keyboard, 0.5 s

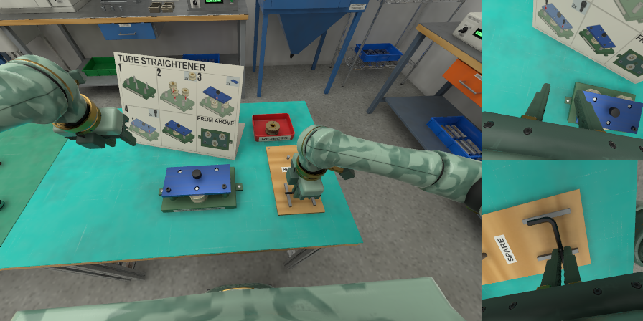R 161 504 250, 0 100 0, 6 0 -100, 6. L -294 354 316, -3 93 37, 100 1 6, 40. Base. Head -4 54. Camera 555, 0 81 59, 100 0 0

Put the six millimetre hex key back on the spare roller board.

R> f17 s1 q1
